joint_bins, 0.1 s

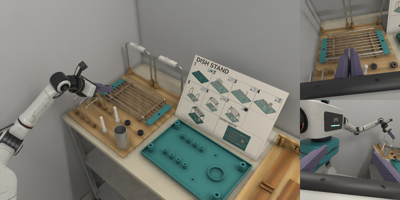R joints 28 54 -3 92 -31 106 -63, 340 -245 247, -34 94 -7, 94 34 -2, 128. L joints 36 61 -3 90 -129 74 13, 604 568 181, 75 17 -64, 23 -97 0, 5. Torso joints 293. Base. Camera 261 -365 990, 38 63 -68, 83 -56 -7

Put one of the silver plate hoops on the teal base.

128 128 128 128 128 128 128 255 139 122 119 130 121 134 134 0 128 128 128 128
